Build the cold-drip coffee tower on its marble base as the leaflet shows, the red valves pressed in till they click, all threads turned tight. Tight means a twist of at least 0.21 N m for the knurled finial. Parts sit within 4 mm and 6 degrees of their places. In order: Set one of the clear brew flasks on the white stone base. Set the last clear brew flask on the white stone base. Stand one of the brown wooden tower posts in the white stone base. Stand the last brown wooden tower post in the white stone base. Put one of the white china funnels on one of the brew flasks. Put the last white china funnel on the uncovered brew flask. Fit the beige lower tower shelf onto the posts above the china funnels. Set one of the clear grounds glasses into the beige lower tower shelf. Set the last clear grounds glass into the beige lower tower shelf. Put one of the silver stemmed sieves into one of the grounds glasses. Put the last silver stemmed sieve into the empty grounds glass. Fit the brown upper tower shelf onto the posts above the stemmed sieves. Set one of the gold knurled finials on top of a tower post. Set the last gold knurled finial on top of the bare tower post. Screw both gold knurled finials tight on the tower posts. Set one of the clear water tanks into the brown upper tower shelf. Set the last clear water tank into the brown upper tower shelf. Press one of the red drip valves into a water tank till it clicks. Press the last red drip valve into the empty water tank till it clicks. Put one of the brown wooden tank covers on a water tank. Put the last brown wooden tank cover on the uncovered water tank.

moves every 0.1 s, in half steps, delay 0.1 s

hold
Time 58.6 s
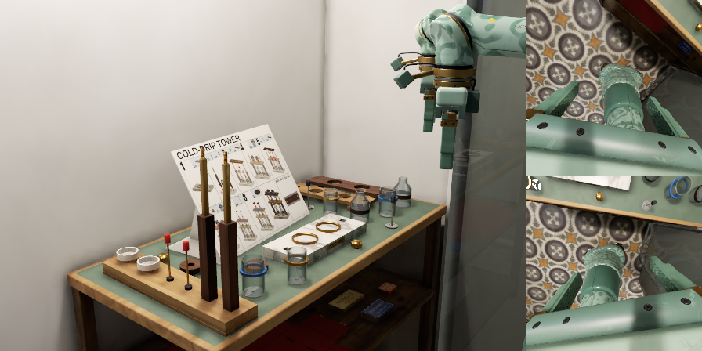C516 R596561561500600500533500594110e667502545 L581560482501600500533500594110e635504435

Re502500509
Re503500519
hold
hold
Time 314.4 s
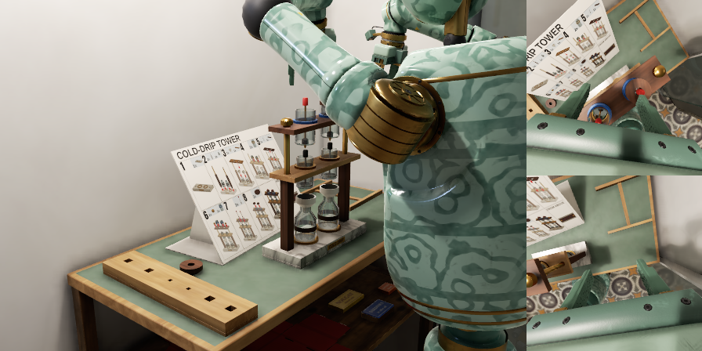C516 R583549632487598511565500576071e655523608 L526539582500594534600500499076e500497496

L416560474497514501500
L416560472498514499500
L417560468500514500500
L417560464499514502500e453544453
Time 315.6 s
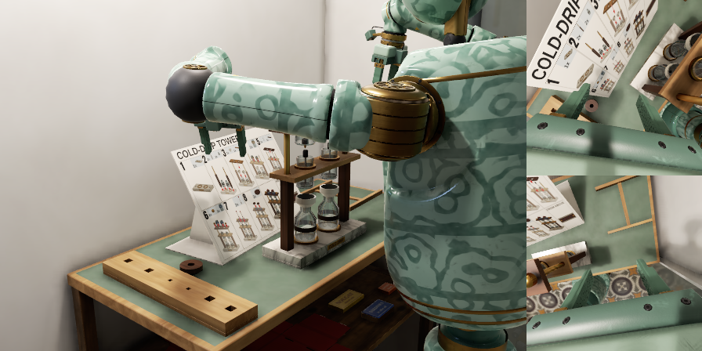C516 R583549632487598511565500576071e655523608 L476576557511594532595500468076e470529467

L446574443500512500500
L453582451500510500500
L461590462500506500500
L467596469499504502500e501544480
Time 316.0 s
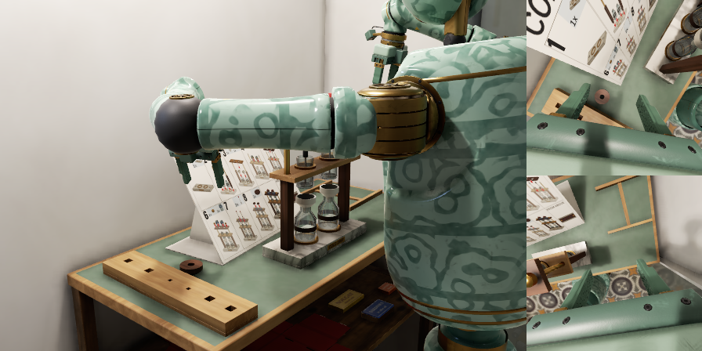C516 R583549632487598511565500576071e655523608 L464592545514594532591500460076e468539456

L473600474499504502500e505544491
L479600480e506548497
L486592488e508546502
L490578493
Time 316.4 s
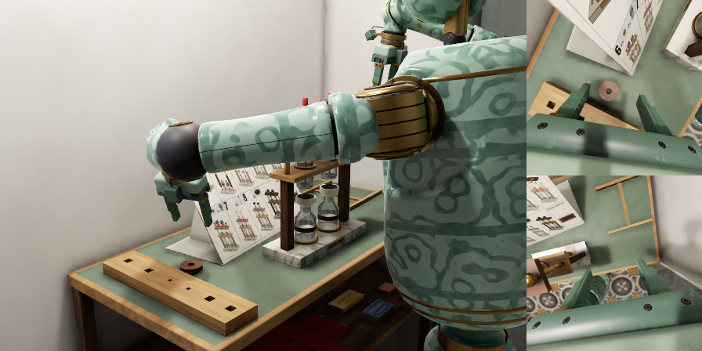C516 R583549632487598511565500576071e655523608 L458613540515594531590500457076e469549453

L494554495
L497534496502502501500
L500514500
L500504500
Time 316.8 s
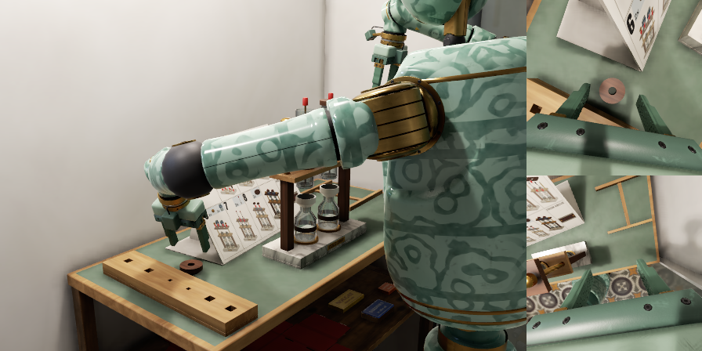C516 R583549632487598511565500576071e655523608 L457626539515594531590500456076e470556454

hold
hold
L502508501497498501500
L502520501
L501538503
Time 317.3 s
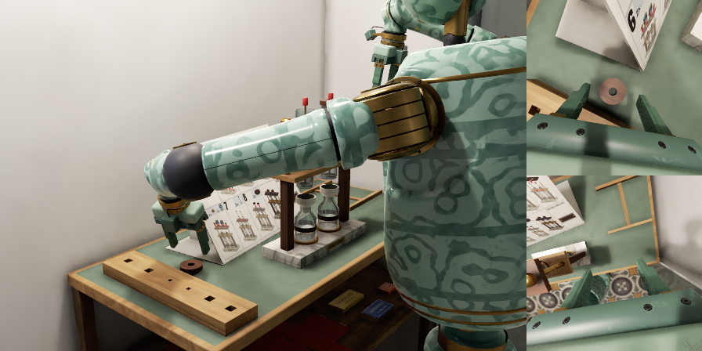C516 R583549632487598511565500576071e655523608 L457627539515594531590500457076e470556455

L501548503
L502544501
L501530498
L500516500
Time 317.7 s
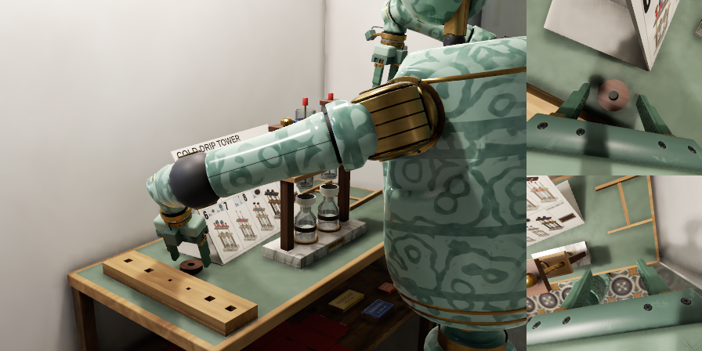C516 R583549632487598511565500576071e655523608 L457636540515594531590500457076e472561458

L500510500
hold
L501502498
L501498498500500500460
